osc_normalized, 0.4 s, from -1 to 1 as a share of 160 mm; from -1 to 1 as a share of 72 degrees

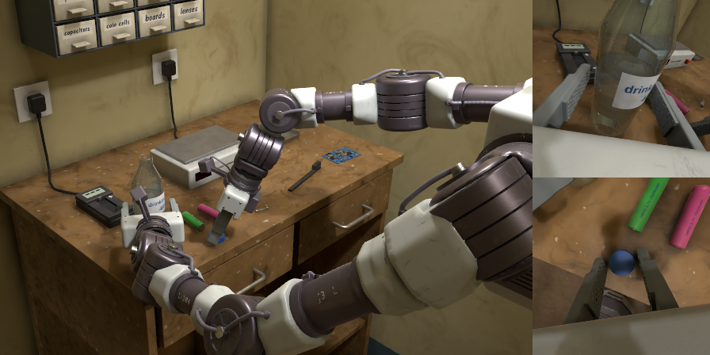R 688 32 10, 33 23 -92, 58 -82 0, 42. L 790 115 67, 83 -54 -14, -55 -84 0, 82. Camera -123 754 721, 60 -65 -47, -72 -69 3

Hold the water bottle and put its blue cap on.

[0.001, -0.001, -0.032, 0.000, -0.005, 0.000, 0.18, 0.034, -0.022, -0.006, 0.000, 0.000, 0.000, -0.54]
